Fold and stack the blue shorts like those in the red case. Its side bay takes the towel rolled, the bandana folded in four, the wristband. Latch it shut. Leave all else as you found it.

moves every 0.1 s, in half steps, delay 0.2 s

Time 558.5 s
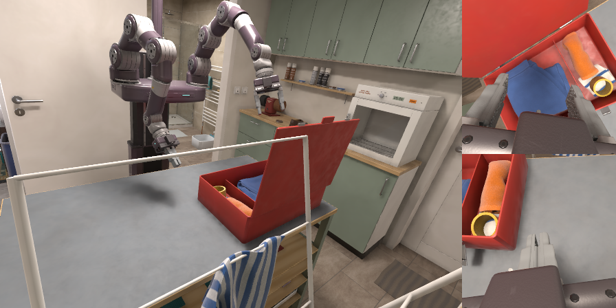C521 R459606470559566453437500422004e435501489 L547539477531587461406535503079e491454546

L532478493498518479500
L530480494500518478497
L529482492501516479497
L530482489501516479500
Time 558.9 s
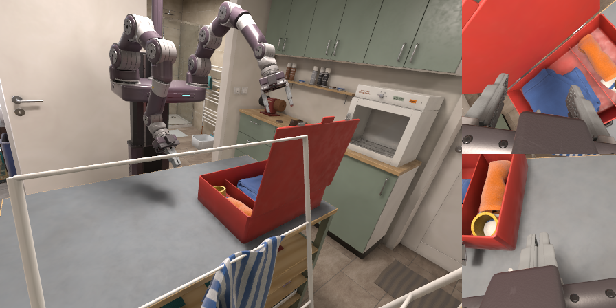C521 R459606470559566453437500422004e435501489 L554535475538581456414548515079e493454547

L530484489501516479500
L530486489501514479500
L529490487502514481500
L529490486500514482497
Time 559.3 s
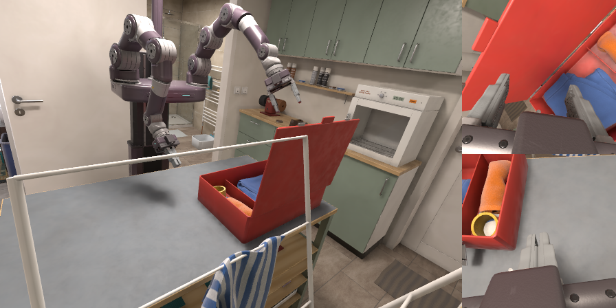C521 R459606470559566453437500422004e435501490 L561532473544575451425561526076e495455547

L526492485500512482497
L526494485500510482500
L525492483501510484500
L525494483501510484500
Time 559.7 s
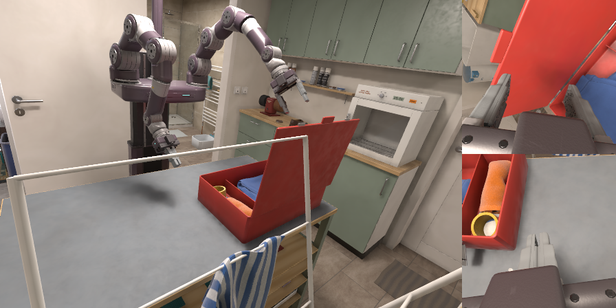C521 R459606470559566453437500422004e435501490 L568530469549570447436570533073e497458545

L524494481501510484500
L524496481501508484500
L522496482502508486500
L521496483500506487497
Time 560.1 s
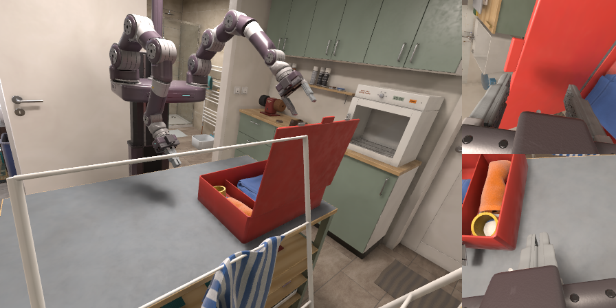C521 R459606470559566453437500422004e435501490 L574529465553564444448576538073e500462543

L519496484501506488500
L517496485502506490500
L510496493499504494500
hold
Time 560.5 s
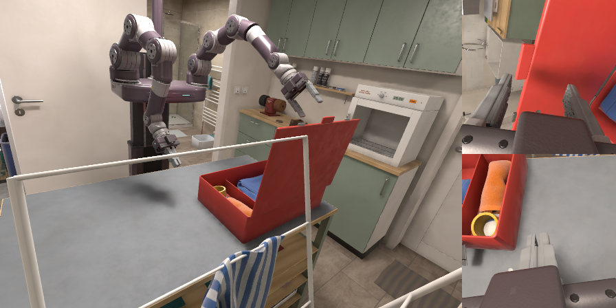C521 R459606470559566453437500422004e435501490 L578529461556559442457580541070e503466541

hold
hold
L496498502
hold
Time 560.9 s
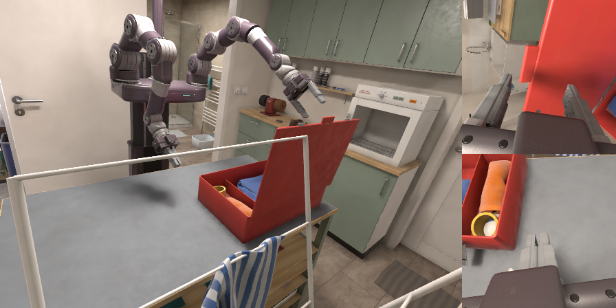C521 R459606470559566453437500422004e435501490 L580529460556558441460582542070e503467540

L501500497
L505500493
L508502489
L509504487
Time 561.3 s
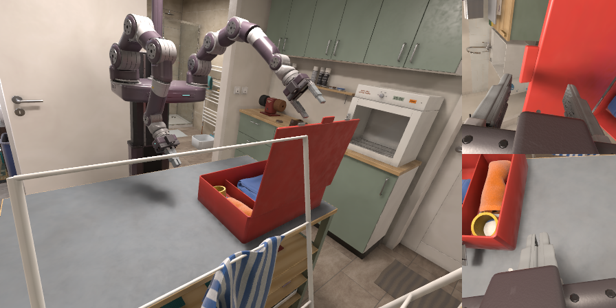C521 R459606470559566453437500422004e435501490 L580529459556558441460582542070e504468540

L511504486
L511506486
L510508484
L512508483
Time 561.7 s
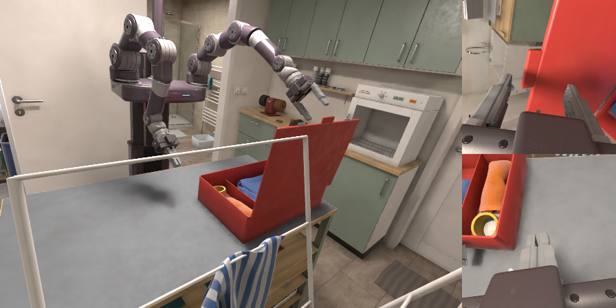C521 R459606470559566453437500422004e435501490 L583530456556558441460582542070e505472538

L512510485
L511510486
L509512487
L509514487
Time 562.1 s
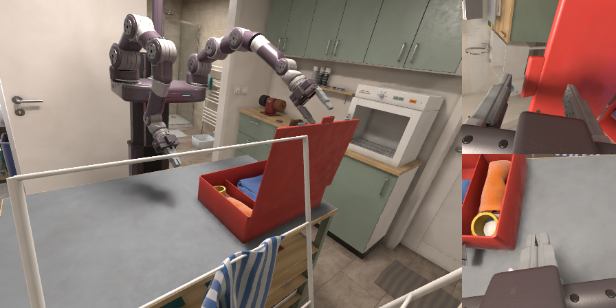C521 R459606470559566453437500422004e435501490 L586533452556558441460582542070e508478535

L508514489
L506514490
L504514491500502500497
L505514493
